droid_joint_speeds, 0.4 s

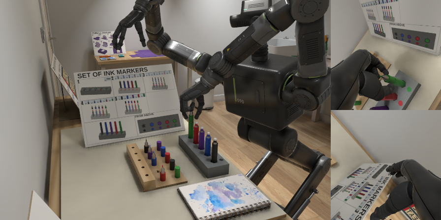R joints 141 62 -74 97 -87 107 -145, 449 -340 372, 0 0 -100, 100 0 0, 96, tips 15 -12 123, 21 106 124, 4 106 125, -13 107 122, -28 104 102. L joints 169 6 -131 126 101 -18 67, 373 -52 139, -1 1 -100, -72 69 1, 11, tips 15 -28 124, 15 -66 126, 6 -43 74, -10 -40 66, -21 -40 59. Torso joints 150. Base. Camera 1026 709 536, -54 -77 -35, -81 58 -2

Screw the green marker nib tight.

[0.00, 0.00, 0.00, 0.00, 0.00, 0.00, 0.00, 0.00, 0.000, 0.000, 0.000, 0.000, 0.000, 0.000, 0.000, 0.000, 0.000, 0.000, 0.000, 0.000, 0.000, 0.000, 0.000, -0.20, -0.20, 0.54, -0.15, -0.01, -1.35, 1.59, 0.89, 0.000, 0.000, 0.000, 0.000, 0.000, 0.000, 0.000, 0.000, 0.000, 0.000, 0.000, 0.000, 0.000, 0.000, 0.000, 0.001, 0.000, 0.000, 0.000]
